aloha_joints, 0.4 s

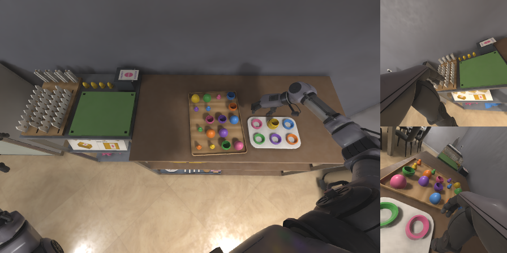R joints -8 59 78 97 -60 -72, 371 -560 83, 0 0 -100, 68 73 0, 60, tips 15 9 124, 24 84 126, 5 84 125, -11 40 66, -27 38 60. L joints 37 28 99 28 -97 4, 594 426 366, 0 0 -100, -100 0 0, 96, tips 15 12 123, 26 -105 124, 5 -106 125, -16 -106 122, -40 -102 103. Torso joints 662. Camera 210 -28 850, 33 -19 -92, -49 -87 0
[0.645, 0.492, 1.720, 0.496, -1.701, 0.070, 1.00, 0.015, 0.012, 0.123, 0.026, -0.105, 0.124, 0.005, -0.106, 0.125, -0.016, -0.106, 0.122, -0.040, -0.102, 0.103, -0.145, 1.030, 1.362, 1.696, -1.039, -1.251, 0.62, 0.015, 0.009, 0.124, 0.024, 0.084, 0.126, 0.005, 0.084, 0.125, -0.011, 0.040, 0.066, -0.027, 0.038, 0.060, 0.662]

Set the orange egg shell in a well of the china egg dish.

[0.644, 0.493, 1.721, 0.498, -1.701, 0.071, 1.00, 0.015, 0.012, 0.123, 0.026, -0.105, 0.124, 0.005, -0.106, 0.125, -0.016, -0.106, 0.122, -0.040, -0.102, 0.103, 0.169, 0.763, 1.298, 1.332, -1.240, -1.155, 0.62, 0.015, 0.009, 0.124, 0.024, 0.084, 0.126, 0.005, 0.084, 0.125, -0.011, 0.040, 0.066, -0.027, 0.038, 0.060, 0.662]
